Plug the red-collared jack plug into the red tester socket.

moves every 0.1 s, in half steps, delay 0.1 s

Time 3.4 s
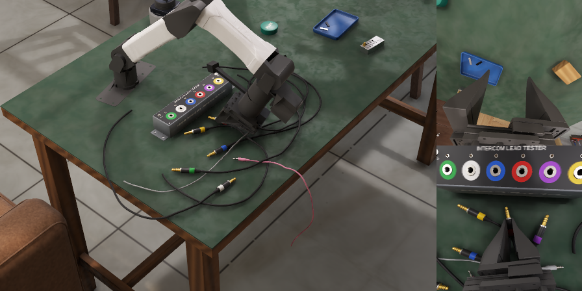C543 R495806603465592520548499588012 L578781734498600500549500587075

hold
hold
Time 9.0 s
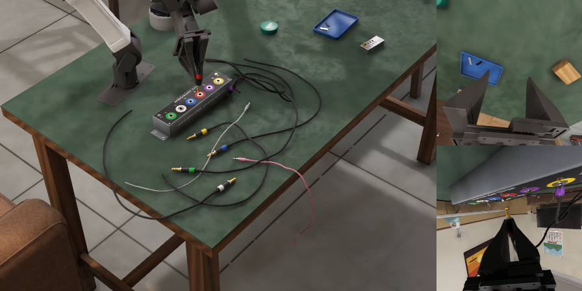C543 R483782618532544416594498535012 L578781734498600500549500587075

hold
hold
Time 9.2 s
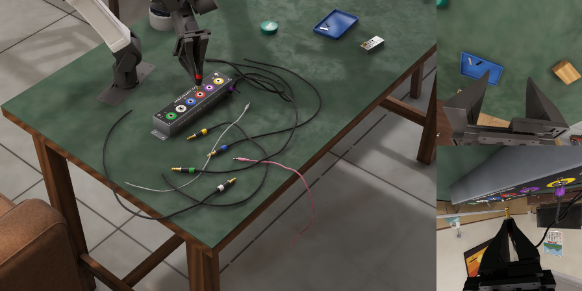C543 R483782618532544416594498535012 L578781734498600500549500587075

R504500512510500488500
R504508521521500484500
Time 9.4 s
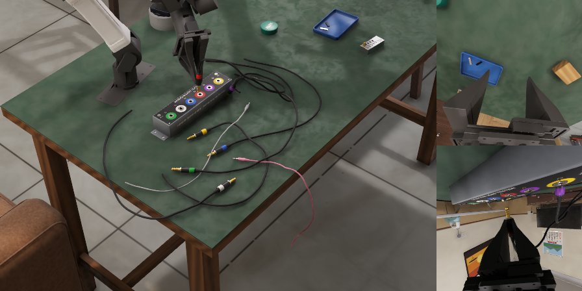C543 R484782618533544416594496535012 L578781734498600500549500587075

R503514519520502487500
R501516511
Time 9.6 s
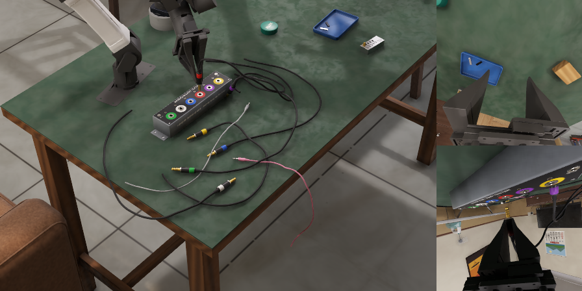C543 R484783620535548420593490535012 L578781734498600500549500587075

R499512503
hold
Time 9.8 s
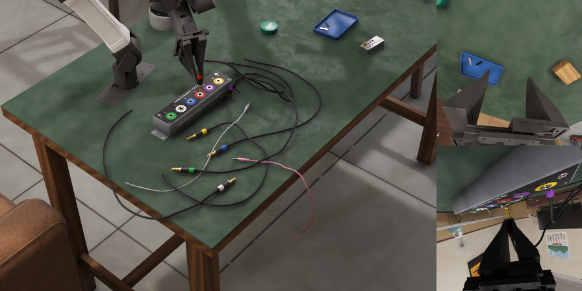C543 R484784621535549420593488534012 L578781734498600500549500587075

hold
R502502499501500497500
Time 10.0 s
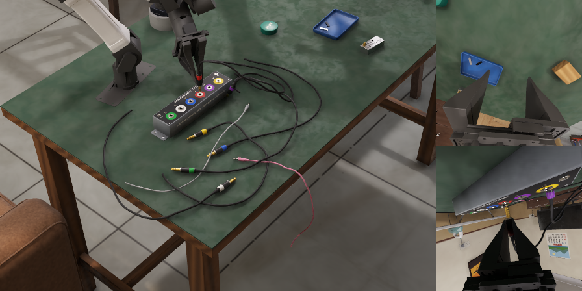C543 R484784621535549420593489534012 L578781734498600500549500587075

hold
hold
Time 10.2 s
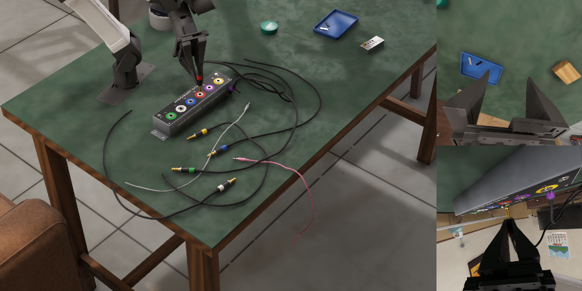C543 R484785621535550421593488534012 L578781734498600500549500587075

hold
R499500498502500499500
R497502499503500501500
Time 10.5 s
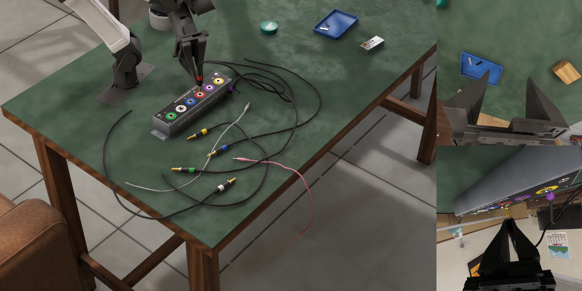C543 R484785620535550421593488534012 L578781734498600500549500587075

R497504499
R497504499
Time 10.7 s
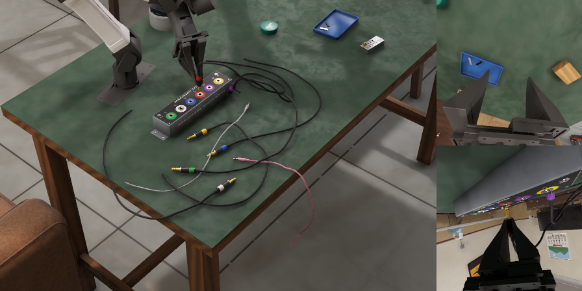C543 R484785621535551421593488534012 L578781734498600500549500587075

R499504498
hold
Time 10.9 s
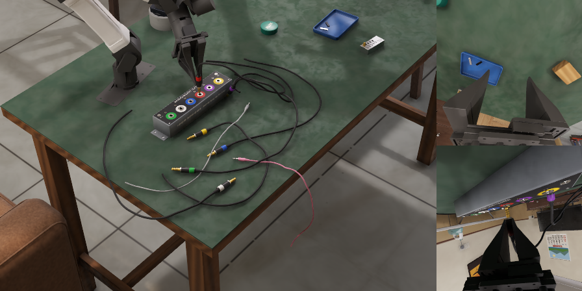C543 R483786620535551421593489534012 L578781734498600500549500587075

hold
hold
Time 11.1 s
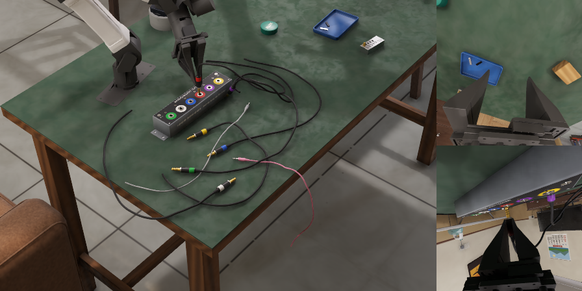C543 R483786620535551421593489534012 L578781734498600500549500587075

R500502500
R500504500
R502506499
R502508499
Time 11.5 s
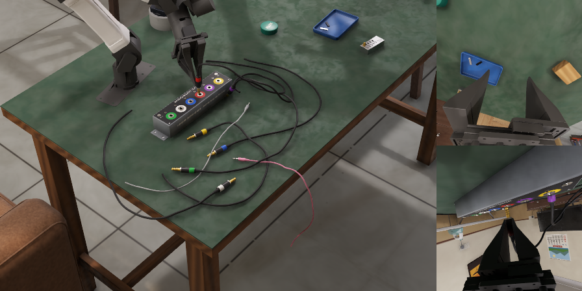C543 R483786620535551421593489534012 L578781734498600500549500587075

R503512501500500500500
R497518499502500504500
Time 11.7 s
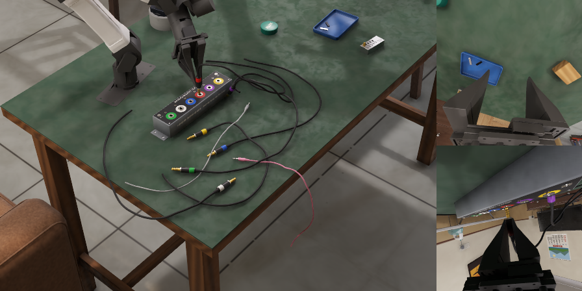C543 R484786621535550421593488534012 L578781734498600500549500587075

R496522500503500505500
R495526503504498507500
